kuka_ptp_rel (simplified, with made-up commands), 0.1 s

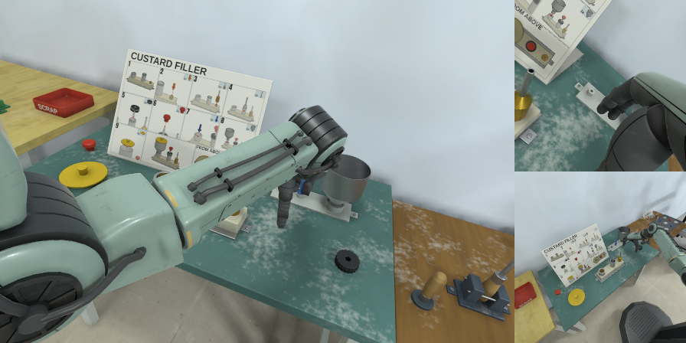R joints 26 1 94 22 -65 -38, 549 -139 123, 0 0 -100, 99 13 0, 102, tips 19 -4 149, 30 116 151, 8 119 150, -13 48 79. Torso joints 827. Camera 56 -210 545, 78 23 -58, 36 -93 11

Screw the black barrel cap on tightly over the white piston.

PTP_REL {A1 2.06, A2 1.38, A3 -2.46, A4 1.21, A5 0.17, A6 -2.55}
GRIP(85.0)
SET_thumb({thumb_x 0.1, thumb_y 3.9, thumb_z -0.1})
SET_index({index_x -0.4, index_y -2.8, index_z -0.2})
SET_middle({middle_x 0.0, middle_y -3.7, middle_z 0.0})
